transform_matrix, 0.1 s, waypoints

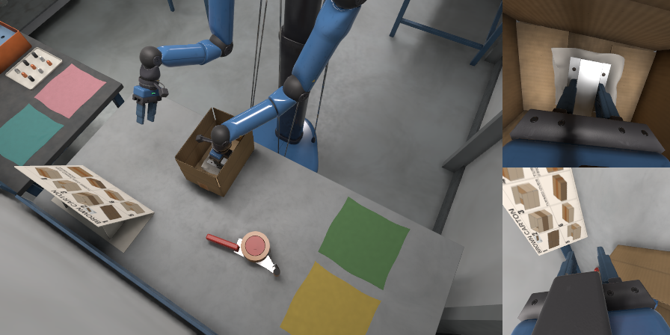R 553 -293 276, 64 7 -76, -77 5 -64, 41. L 469 -52 45, 1 -18 -98, -100 -3 0, 36. Base. Camera 894 430 1239, -34 -26 -90, -52 85 -5
right matrix: 0.008 -0.766 0.643 0.553 -0.996 0.051 0.073 -0.293 -0.089 -0.641 -0.762 0.276; gripper: 0.041
left matrix: 0.032 -0.999 0.006 0.469 -0.984 -0.033 -0.176 -0.052 0.176 -0.001 -0.984 0.045; gripper: 0.036
base: 0.000 0.000 0.000

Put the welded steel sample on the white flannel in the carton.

right matrix: 0.008 -0.766 0.643 0.553 -0.996 0.051 0.073 -0.292 -0.089 -0.641 -0.762 0.276
left matrix: 0.031 -0.999 0.010 0.469 -0.984 -0.032 -0.177 -0.051 0.177 -0.004 -0.984 0.042; gripper: 0.000
base: 0.000 0.000 -0.001
